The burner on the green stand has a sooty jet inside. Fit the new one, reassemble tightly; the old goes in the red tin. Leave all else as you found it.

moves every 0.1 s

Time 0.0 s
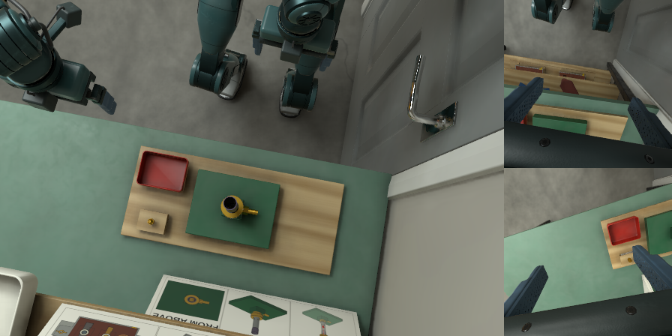C581 R430679305501600500597499475110e390635369 L517699330499600500597501474110e569591342

hold
B500498502
B499495508
B497489515
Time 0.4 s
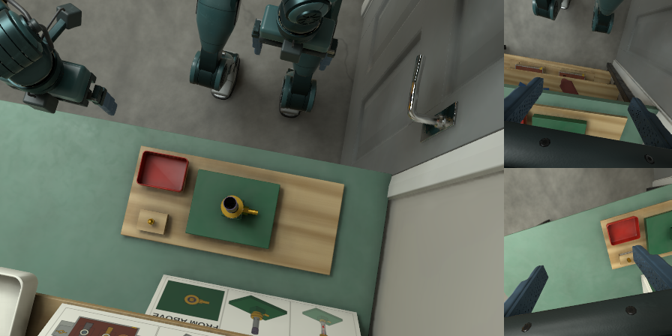C581 R430679305501600500597499476110e390635368 L517699330499600500597501475110e569591343

B495483523
B494478530
B494474537
B494470541
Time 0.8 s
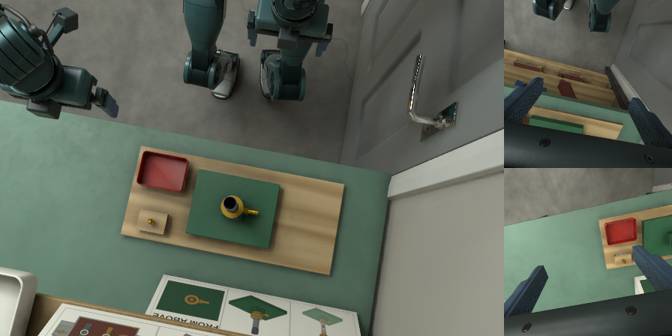C581 R431679302501600500599499486110e385635362 L515699336499600499599501485110e566591352

B493467546
B492464549
B491463551
B492463551
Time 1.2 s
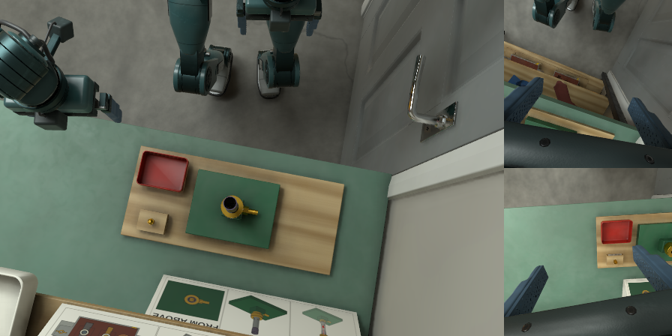C581 R432679298501600500600499501110e379635351 L510699344499600499600501500110e559591367

B492464550
B492466548
B493468545
B494470541
